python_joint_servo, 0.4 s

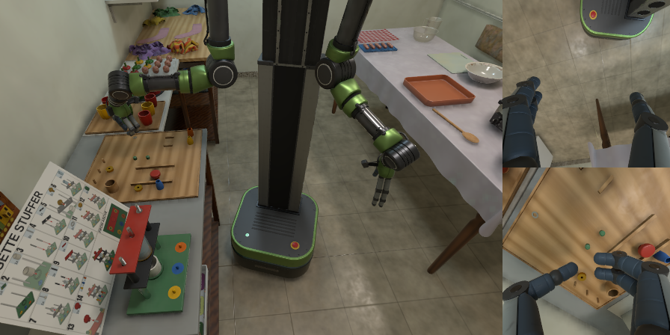R joints 64 -6 100 -30 -67 -128, 207 -592 141, 0 1 -100, 35 94 1, 20, tips 0 -19 129, 12 18 131, -12 18 131. L joints 47 -18 90 -28 -100 -45, 170 390 24, 0 0 -100, -100 0 0, 126, tips 0 75 145, 12 -74 147, -12 -74 147. Torso joints 816. Base. Camera 941 119 809, -69 -19 -70, -25 97 -2
right.servo_j([1.114, -0.108, 1.741, -0.529, -1.172, -2.229])
right.gripper.move(0.020)
right.move_thumb(0.000, -0.019, 0.129)
right.move_index(0.012, 0.018, 0.131)
right.move_middle(-0.012, 0.018, 0.131)
left.servo_j([0.816, -0.314, 1.570, -0.492, -1.754, -0.780])
left.gripper.move(0.126)
left.move_thumb(0.000, 0.075, 0.145)
left.move_index(0.012, -0.074, 0.147)
left.move_middle(-0.012, -0.074, 0.147)
torso.move(0.816)
base.move(0.000, 0.000, 0.000)

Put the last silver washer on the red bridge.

right.servo_j([1.373, 0.029, 1.451, -0.525, -0.983, -2.257])
right.move_thumb(0.000, -0.020, 0.129)
right.move_index(0.012, 0.018, 0.130)
